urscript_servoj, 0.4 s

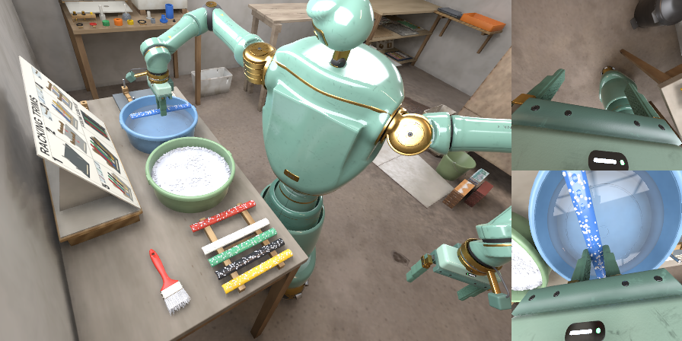R joints 84 114 -82 126 -117 95 4, 278 -507 906, 0 0 -100, -35 -94 0, 23. L joints 41 120 -47 130 124 -76 59, 300 470 936, 1 0 -100, 34 -94 0, 110. Torso joints 256. Base. Camera 823 216 1520, -63 -33 -70, -59 79 15
servoj([1.4672, 1.9907, -1.4390, 2.1957, -2.0506, 1.6544, 0.0728]) # right
rq_move(202) # right
servoj([0.7240, 2.0897, -0.8170, 2.2614, 2.1631, -1.3195, 1.0237]) # left
rq_move(0) # left
set_torso([0.256])
set_base([0.000, 0.000, 0.0000])

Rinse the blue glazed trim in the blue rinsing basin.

servoj([1.4429, 1.9410, -1.5769, 2.1651, -2.0743, 1.4808, 0.1667]) # right
rq_move(255) # right
set_base([0.000, 0.000, 0.0001])
